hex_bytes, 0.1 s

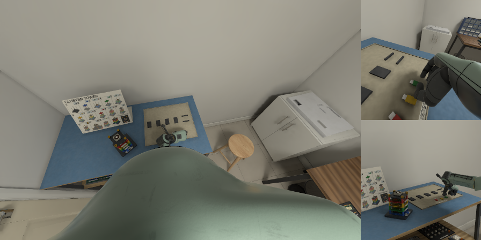R -9 910 430, -8 90 43, 98 0 20, 7, tips 22 37 129, 24 75 131, 8 52 90, -13 49 80. Base. Camera 941, 0 85 53, 100 0 0

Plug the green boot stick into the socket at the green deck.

800800800800800800EF8800800800800800800800800800800800800800800800
